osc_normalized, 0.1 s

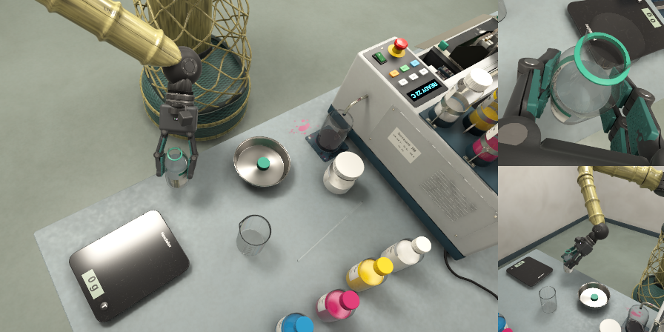R 738 -460 93, 63 -44 -65, -57 -82 0, 55. Camera 1110 -607 848, -34 35 -87, 54 83 12

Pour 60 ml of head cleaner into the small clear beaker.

[0.089, 0.073, 0.054, 0.062, 0.013, 0.032, 0.18]
